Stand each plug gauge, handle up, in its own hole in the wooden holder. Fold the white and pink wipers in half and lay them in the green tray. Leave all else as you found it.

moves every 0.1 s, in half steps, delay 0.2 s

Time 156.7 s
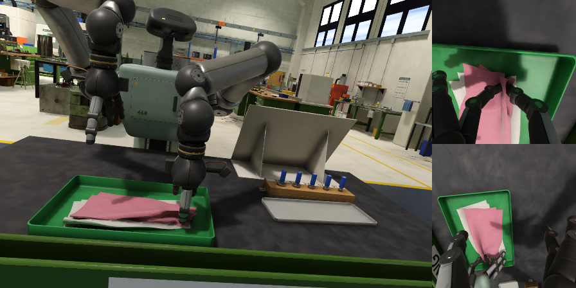C515 R436545413499600505491495599126t500425645i523602629m500574647r477602629e375463456 L493583391500600500509500400000t500509646i523403634m500492648r477403634e533487452

Lr500507504
Lr500504503
L500496503i500504502r500505503
L500490503i500505503r500506503
L501486501i500505503r500502501
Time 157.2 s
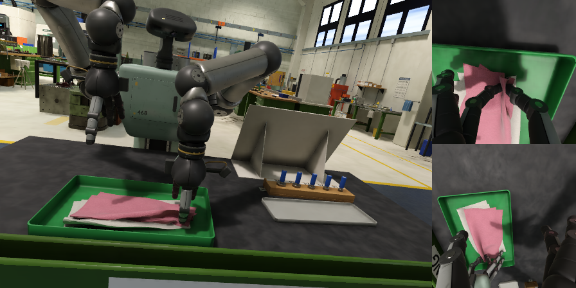C515 R436545413499600505491495599126t500425645i523602629m500574647r477602629e375463456 L493583391500600500509500400000t500509646i523411640m500492648r477411640e533487452

L500480500i500505503r500502501
L500476497r500503502
L500476497i500502501r500503502
L501484499r500502501
L500492500
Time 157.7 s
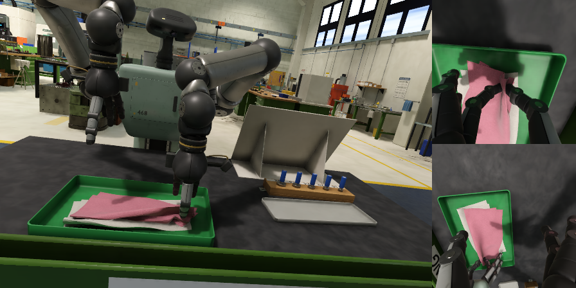C515 R436545413499600505491495599126t500425645i523602629m500574647r477602629e375463456 L493578390500600500509500400000t500509646i523417643m500492648r477417643e532485453

Li500501500r500499499
Lr500501500
Li500501500
Li500503501r500502501
L500502497r500503501
L500504486
L499508482
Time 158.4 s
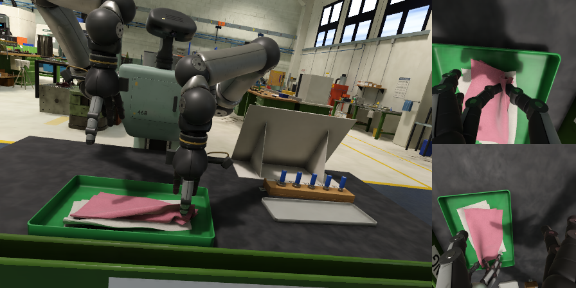C515 R436545413499600505491495599126t500425645i523602629m500574647r477602629e375463456 L493577390500600500509500400000t500509646i523420644m500492648r477419644e531484453

L500512483
L500516486
L500516489
L502512493
hold
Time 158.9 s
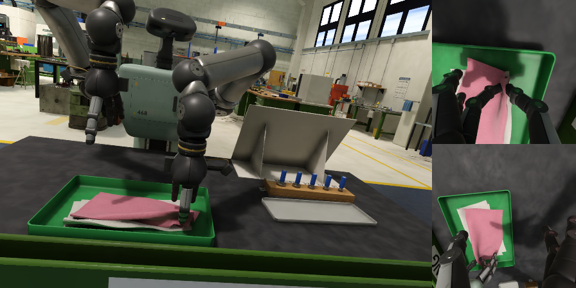C515 R436545413499600505491495599126t500425645i523602629m500574647r477602629e375463456 L493580385500600500509500400000t500509646i523422645m500492648r477422645e528487450

L499500501
hold
hold
hold
hold
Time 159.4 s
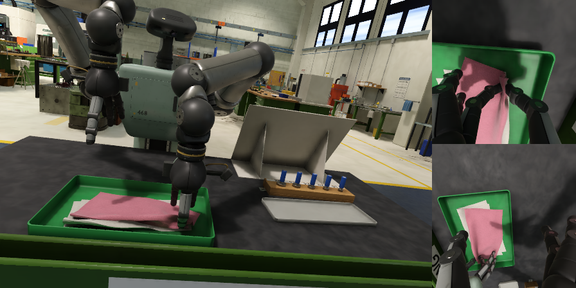C515 R436545413499600505491495599126t500425645i523602629m500574647r477602629e375463456 L493582384500600500509500400000t500509646i523422645m500492648r477422645e527488449

L501500501
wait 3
L500500500t500478487i500498499m500535477r500498499
L500500497t500491494i500489494m500517489r500488494
L501500496t500507498i500482490m500496497r500486492
L501500496t500512500i500485491m500488499r500482489
L500498497t500514501i500487491m500486500r500486490
L500498497i500491493r500489491
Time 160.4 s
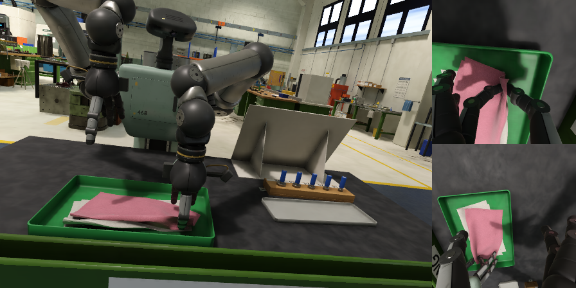C515 R436545413499600505491495599126t500425645i523602629m500574647r477602629e375463456 L493582383500600500509500400002t500511644i523409638m500492646r477411639e527489449

L500498497t500505500i500493494m500495500e496512493
L501498496t500501500m500499500e496516490
L502494493r500498498
L500488489i500497497
L500476489i500497497
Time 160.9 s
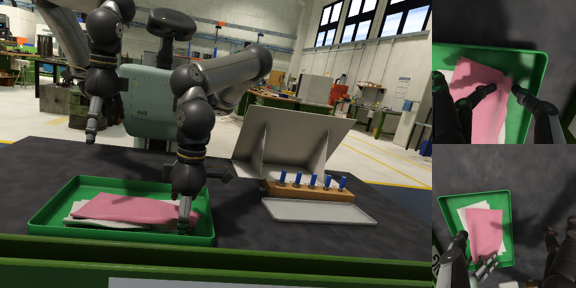C515 R436545413499600505491495599126t500425645i523602629m500574647r477602629e375463456 L493582381500600500509500400025t500522645i523399631m500479646r477402633e526490448

L502466490r500498498
L500452497
L500442508t500502500m500498500
L500436531t500505500m500495500r500496497
L498438555501500499500t500509500m500491500
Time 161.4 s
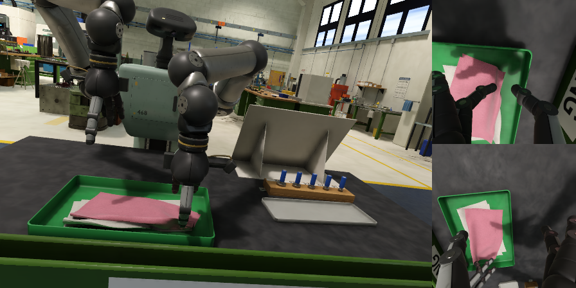C515 R436545413499600505491495599126t500425645i523602629m500574647r477602629e375463456 L493573379500600500509500400025t500522645i523400631m500480646r477405635e522488448

L496442576503500500500t500511500m500489500
L495446586504500501500t500512500m500488500r500496496e535448547
L496448588t500513500m500488500r500496496e529448550
L494448589504500499500t500513500m500488500e526450553
L493450588506500500500t500513500m500488500e520454553
